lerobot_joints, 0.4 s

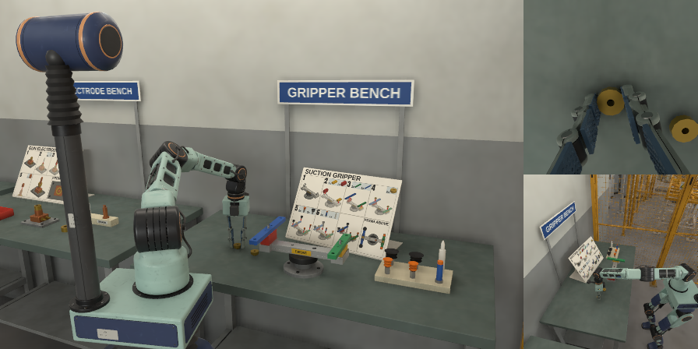R joints -21 72 -51 63 55 67 148, 677 -20 876, 2 2 -100, 8 -100 -2, 29. Torso joints 404. Base. Camera -952 -464 1581, 95 20 -25, 20 -98 -3
{"j1.pos": -21.4, "j2.pos": 71.5, "j3.pos": -51.0, "j4.pos": 63.0, "j5.pos": 54.8, "j6.pos": 66.5, "j7.pos": 147.7, "grip.pos": 21, "t1.pos": 404.2, "forward.pos": 0.0, "left.pos": 0.0, "turn_left.pos": 0.0}

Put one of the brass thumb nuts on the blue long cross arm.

{"j1.pos": -21.6, "j2.pos": 68.8, "j3.pos": -51.6, "j4.pos": 64.1, "j5.pos": 53.3, "j6.pos": 68.1, "j7.pos": 146.0, "grip.pos": 14, "t1.pos": 404.3, "forward.pos": 0.1, "left.pos": 0.0, "turn_left.pos": 0.0}
